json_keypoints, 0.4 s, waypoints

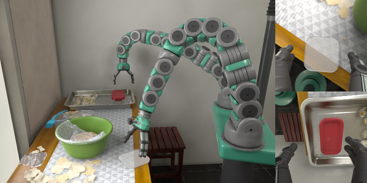R 779 -339 171, 0 0 -100, 95 32 0, 116, tips 0 -67 145, 12 65 147, -12 65 147. L 534 334 69, 25 32 -91, 73 -68 -4, 126, tips 0 75 145, 12 -74 147, -12 -74 147. Camera 298 1255 666, 22 -92 -32, -97 -23 0
{"right": {"points": [779.0, -339.0, 290.7, 714.9, -360.9, 170.6, 843.5, -317.3, 170.7], "thumb": [0.0, -67.5, 145.4], "index": [11.5, 65.4, 146.7], "middle": [-11.5, 65.4, 146.8]}, "left": {"points": [504.0, 295.5, 178.7, 587.6, 283.8, 66.4, 481.1, 383.6, 71.7], "thumb": [0.0, 75.1, 145.4], "index": [11.5, -74.1, 146.5], "middle": [-11.5, -74.1, 146.5]}}

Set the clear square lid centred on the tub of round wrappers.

{"right": {"points": [779.0, -339.1, 290.5, 714.7, -361.1, 170.5, 843.5, -317.3, 170.5], "thumb": [0.0, -67.4, 145.5], "index": [11.5, 65.7, 146.7], "middle": [-11.5, 65.8, 146.7]}, "left": {"points": [503.9, 295.5, 159.9, 587.5, 283.5, 47.7, 481.2, 383.5, 52.8]}}
